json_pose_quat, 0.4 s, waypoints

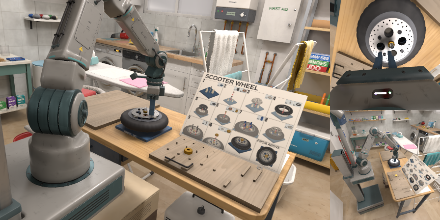R 537 33 97, 0 0 -100, 86 51 0, 15. Base. Camera -304 -491 482, 82 45 -35, 51 -85 10
{"arm": {"position": [0.537, 0.033, 0.097], "rotation": [0.000, -0.497, -0.868, -0.001], "gripper": 0.015}, "base": [0.000, 0.000, 0.000]}

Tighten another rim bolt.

{"arm": {"position": [0.537, 0.033, 0.096], "rotation": [0.003, -0.047, -0.999, -0.003]}}
